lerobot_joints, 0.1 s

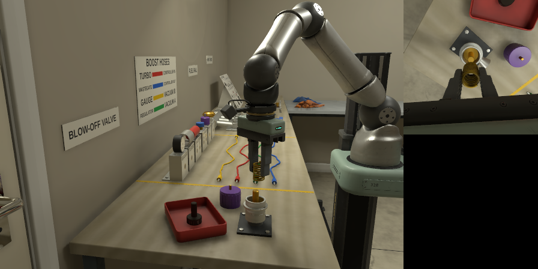R joints 83 38 55 98 -35 63 -152, 414 -364 146, 0 1 -100, -71 -71 0, 27. Torso joints 522. Base. Camera 1145 -349 400, -95 -20 -23, -20 98 -1
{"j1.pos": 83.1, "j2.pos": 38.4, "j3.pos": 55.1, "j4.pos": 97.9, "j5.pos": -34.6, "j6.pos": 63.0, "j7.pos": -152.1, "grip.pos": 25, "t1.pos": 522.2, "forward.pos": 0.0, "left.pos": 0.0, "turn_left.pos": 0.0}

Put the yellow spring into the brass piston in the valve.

{"j1.pos": 82.0, "j2.pos": 39.9, "j3.pos": 53.9, "j4.pos": 97.2, "j5.pos": -35.9, "j6.pos": 61.9, "j7.pos": -151.7, "grip.pos": 15, "t1.pos": 522.3, "forward.pos": -0.2, "left.pos": -0.1, "turn_left.pos": 0.0}
